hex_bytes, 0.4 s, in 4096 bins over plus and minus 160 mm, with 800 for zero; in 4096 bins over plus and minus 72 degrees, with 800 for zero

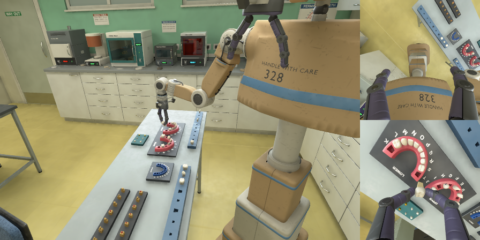R -118 578 1081, -3 100 -3, 54 -1 -84, 16, tips 0 -17 146, 0 16 146. L 187 104 527, 0 100 0, -67 0 75, 126, tips 0 75 146, 0 -74 147. Base. Camera 679, -1 46 89, 100 3 0

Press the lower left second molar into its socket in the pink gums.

AE257E7D3880668AD4FC38008008008008008007FD7FC800800800800000800800800800800800800800800
